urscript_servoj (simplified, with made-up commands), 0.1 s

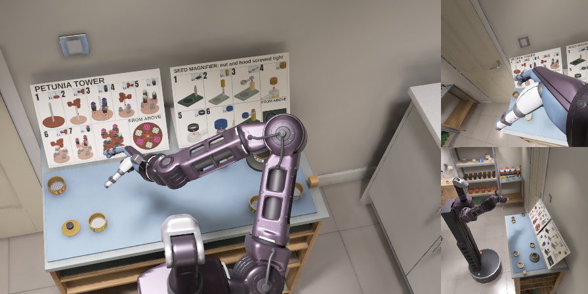R joints 128 27 -116 129 -139 40 -8, 439 105 459, 4 86 -51, 98 -13 -14, 81, tips 13 -11 103, 20 89 104, 5 90 105, -9 34 56, -18 33 50. Torso joints 816. Base. Camera -306 70 1551, 55 -19 -81, -26 -97 5
servoj([2.2427, 0.4668, -2.0327, 2.2558, -2.4285, 0.6939, -0.1449])
rq_move(0)
set_thumb([0.013, -0.011, 0.103])
set_index([0.020, 0.089, 0.104])
set_middle([0.005, 0.090, 0.105])
set_ring([-0.009, 0.034, 0.056])
set_little([-0.018, 0.033, 0.050])
set_torso([0.816])
set_base([0.000, 0.000, 0.0000])

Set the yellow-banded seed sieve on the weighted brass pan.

servoj([2.3041, 0.3282, -2.0337, 2.2513, -2.3465, 0.8614, -0.1212])
set_thumb([0.013, -0.010, 0.103])
